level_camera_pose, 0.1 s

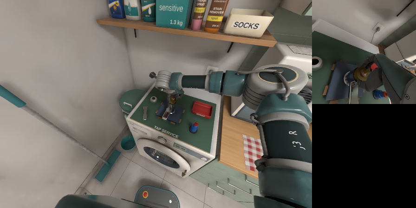R 102 466 456, 0 100 0, 74 0 67, 40, tips 15 20 124, 23 75 125, 6 74 125, -10 42 58, -22 41 52. Base. Head 12 48. Camera 603, 0 75 67, 100 0 0
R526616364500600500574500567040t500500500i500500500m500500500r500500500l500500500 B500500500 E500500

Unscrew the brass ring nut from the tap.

R526617364500600500535500594025t502525494i499486497m500488497r500501499l500500499
